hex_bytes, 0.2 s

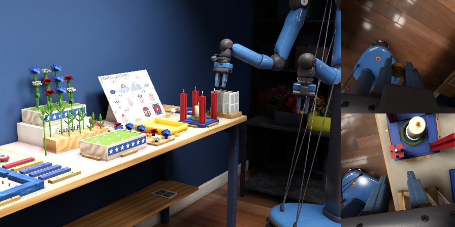R 278 375 2558, -16 96 -22, -81 0 59, 33. L 595 417 2043, -5 100 -4, -95 -3 31, 24. Base. Camera 1425, 0 21 98, 100 0 0

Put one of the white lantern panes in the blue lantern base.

58F7E17C280A802836AE1800800800800800800FF0800800800
